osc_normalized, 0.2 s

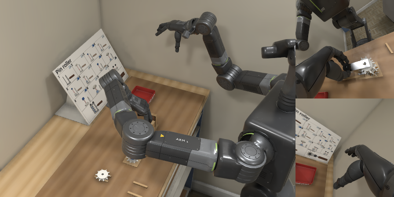R 598 -183 331, 38 0 -92, 92 0 38, 96, tips 15 -12 123, 21 106 124, 4 106 125, -13 107 122, -28 104 102. L 471 174 158, 0 0 -100, 86 51 0, 22, tips 15 -28 125, 24 -64 126, 6 -65 126, -10 -40 66, -21 -39 59. Base. Camera -148 914 1100, 47 -61 -64, -78 -62 1

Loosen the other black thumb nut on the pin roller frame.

[0.000, 0.000, 0.000, 0.000, 0.000, 0.000, -1.00, 0.000, 0.000, 0.000, 0.000, 0.000, 0.000, 0.000, 0.000, 0.000, 0.000, 0.000, 0.000, 0.000, 0.000, 0.000, -0.002, 0.003, 0.000, 0.000, 0.002, 0.065, 0.86, 0.006, -0.047, -0.020, -0.005, 0.019, -0.007, 0.000, 0.023, -0.008, 0.000, -0.001, -0.014, 0.002, -0.003, -0.013, 0.000, 0.000, 0.000]
